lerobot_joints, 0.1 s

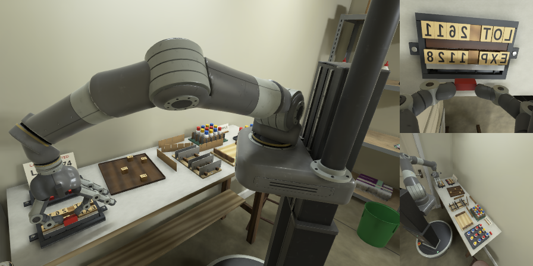R joints -57 70 -55 81 34 76 99, 629 239 64, -6 -8 -100, -62 -78 10, 28, tips 0 -28 158, 30 116 164, 0 23 160, -30 116 164. Torso joints 860. Base. Camera 186 667 571, 15 -91 -39, -98 -18 6
{"j1.pos": -56.6, "j2.pos": 69.8, "j3.pos": -55.3, "j4.pos": 81.1, "j5.pos": 34.3, "j6.pos": 76.1, "j7.pos": 99.1, "grip.pos": 18, "thumb_x.pos": 0.0, "thumb_y.pos": -28.0, "thumb_z.pos": 158.0, "index_x.pos": 30.3, "index_y.pos": 115.7, "index_z.pos": 164.4, "middle_x.pos": 0.0, "middle_y.pos": 23.3, "middle_z.pos": 160.4, "ring_x.pos": -30.3, "ring_y.pos": 116.2, "ring_z.pos": 164.3, "t1.pos": 860.5, "forward.pos": 0.0, "left.pos": 0.0, "turn_left.pos": 0.0}

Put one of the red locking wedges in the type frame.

{"j1.pos": -54.1, "j2.pos": 72.7, "j3.pos": -54.8, "j4.pos": 73.4, "j5.pos": 33.5, "j6.pos": 78.9, "j7.pos": 102.0, "grip.pos": 16, "thumb_x.pos": 0.0, "thumb_y.pos": -26.7, "thumb_z.pos": 158.0, "index_x.pos": 30.3, "index_y.pos": 115.6, "index_z.pos": 164.5, "middle_x.pos": 0.0, "middle_y.pos": 21.0, "middle_z.pos": 159.5, "ring_x.pos": -30.3, "ring_y.pos": 117.7, "ring_z.pos": 162.9, "t1.pos": 860.5, "forward.pos": 0.2, "left.pos": 0.0, "turn_left.pos": 0.0}
